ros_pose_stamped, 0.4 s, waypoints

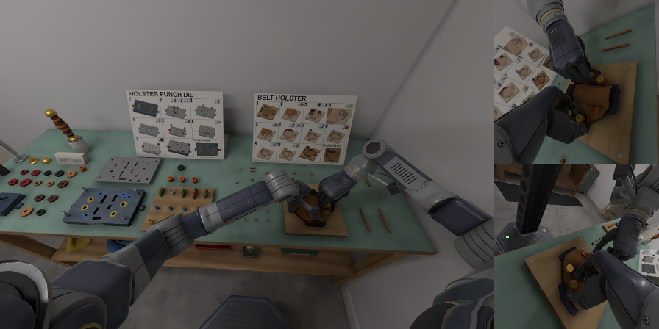R 465 -273 46, 0 0 -100, -42 91 0, 13, tips 15 27 124, 15 67 125, 6 43 74, -10 40 66, -21 39 60. L 455 -155 50, 0 0 -100, -71 71 0, 11, tips 15 -29 124, 15 -67 125, 6 -43 73, -10 -40 66, -21 -39 60. Base. Head 3 48. Camera 113 2 639, 67 4 -74, 5 -100 0
right_pose: {position: {x: 0.4655, y: -0.2735, z: 0.0457}, orientation: {x: -0.217, y: 0.976, z: 0.001, w: 0.001}}
right_gripper: {position: 0.0127}
right_thumb: {thumb_x: 0.0149, thumb_y: 0.0273, thumb_z: 0.1238}
right_index: {index_x: 0.0149, index_y: 0.0667, index_z: 0.1253}
right_middle: {middle_x: 0.0061, middle_y: 0.0434, middle_z: 0.0739}
right_ring: {ring_x: -0.0097, ring_y: 0.0397, ring_z: 0.0664}
right_little: {little_x: -0.0214, little_y: 0.0389, little_z: 0.0596}
left_pose: {position: {x: 0.4551, y: -0.1553, z: 0.0497}, orientation: {x: 0.384, y: -0.923, z: 0.000, w: 0.001}}
left_gripper: {position: 0.0112}
left_thumb: {thumb_x: 0.0146, thumb_y: -0.0288, thumb_z: 0.1242}
left_index: {index_x: 0.0150, index_y: -0.0669, index_z: 0.1251}
left_middle: {middle_x: 0.0059, middle_y: -0.0430, middle_z: 0.0734}
left_ring: {ring_x: -0.0099, ring_y: -0.0404, ring_z: 0.0658}
left_little: {little_x: -0.0212, little_y: -0.0393, little_z: 0.0598}
base: {forward: 0.0000, left: 0.0000, turn_left: 0.000}
head: {pan: 0.052, tilt: 0.838}

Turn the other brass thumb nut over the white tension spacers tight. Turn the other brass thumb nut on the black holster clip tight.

right_pose: {position: {x: 0.4656, y: -0.2752, z: 0.0458}, orientation: {x: -0.211, y: 0.978, z: 0.001, w: 0.000}}
right_gripper: {position: 0.0086}
right_thumb: {thumb_x: 0.0149, thumb_y: 0.0317, thumb_z: 0.1248}
right_index: {index_x: 0.0154, index_y: 0.0663, index_z: 0.1253}
right_middle: {middle_x: 0.0060, middle_y: 0.0437, middle_z: 0.0744}
right_ring: {ring_x: -0.0097, ring_y: 0.0398, ring_z: 0.0660}
right_little: {little_x: -0.0211, little_y: 0.0386, little_z: 0.0592}
left_pose: {position: {x: 0.4560, y: -0.1562, z: 0.0497}, orientation: {x: 0.378, y: -0.926, z: 0.000, w: 0.002}}
left_gripper: {position: 0.0054}
left_thumb: {thumb_x: 0.0147, thumb_y: -0.0322, thumb_z: 0.1242}
left_index: {index_x: 0.0150, index_y: -0.0630, index_z: 0.1251}
left_middle: {middle_x: 0.0058, middle_y: -0.0432, middle_z: 0.0731}
left_ring: {ring_x: -0.0100, ring_y: -0.0405, ring_z: 0.0658}
left_little: {little_x: -0.0210, little_y: -0.0397, little_z: 0.0594}
head: {pan: 0.054, tilt: 0.838}
